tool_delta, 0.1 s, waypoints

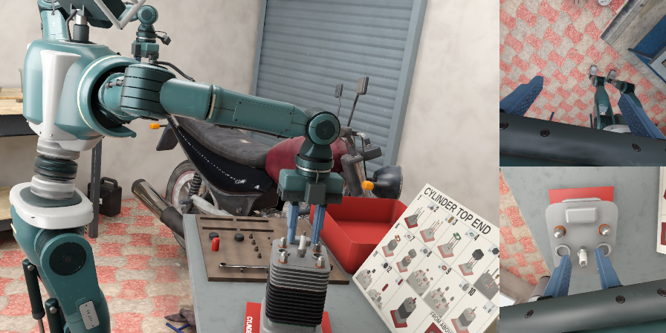R 143 369 927, 1 100 -1, 99 0 15, 34. L -335 222 1822, 0 100 0, 57 0 -82, 110. Base. Camera 592, 3 26 97, 99 -12 0

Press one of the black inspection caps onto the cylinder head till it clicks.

R551498470500500463500 L500500499 B500500500
